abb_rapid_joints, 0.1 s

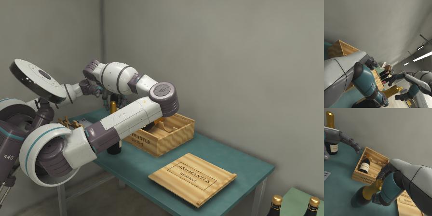R joints 150 26 -83 122 83 -105 106, 588 45 285, -1 0 -100, 97 -23 -1, 47, tips 21 25 153, 30 91 155, 6 92 154. L joints 85 61 -38 99 153 -59 20, 687 211 283, -51 -86 0, -86 51 0, 108, tips 21 6 153, 30 -123 155, 6 -122 155. Torso joints 279. Base. Camera -406 -1176 930, 69 61 -38, 67 -74 4
T_ROB_R: MoveAbsJ [150.3,26.1,-83.4,122.5,82.5,-104.5,105.9], vmax, fine, tool0;
T_ROB_R: g_MoveTo 46.7;
T_ROB_R: Set_thumb [21.5,24.5,153.2];
T_ROB_R: Set_index [29.7,91.1,154.8];
T_ROB_R: Set_middle [5.7,92.1,154.4];
T_ROB_L: MoveAbsJ [85.4,61.4,-38.1,99.0,152.9,-58.9,19.6], vmax, fine, tool0;
T_ROB_L: g_MoveTo 108.1;
T_ROB_L: Set_thumb [21.1,6.3,153.1];
T_ROB_L: Set_index [30.4,-122.5,154.9];
T_ROB_L: Set_middle [5.7,-121.8,154.6];
Set_torso [279.4];
Set_base [0.0,0.0,0.0];

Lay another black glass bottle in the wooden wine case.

T_ROB_R: MoveAbsJ [149.8,26.1,-83.7,123.0,82.0,-104.3,106.5], vmax, fine, tool0;
T_ROB_R: g_MoveTo 44.9;
T_ROB_R: Set_thumb [21.5,23.5,153.2];
T_ROB_R: Set_index [29.7,89.6,154.8];
T_ROB_R: Set_middle [5.7,91.1,154.4];
T_ROB_L: MoveAbsJ [85.3,61.4,-38.0,99.1,153.0,-58.9,19.5], vmax, fine, tool0;
T_ROB_L: g_MoveTo 107.9;
T_ROB_L: Set_thumb [21.2,6.2,153.1];
T_ROB_L: Set_middle [5.8,-122.0,154.6];
Set_base [0.1,0.1,0.0];
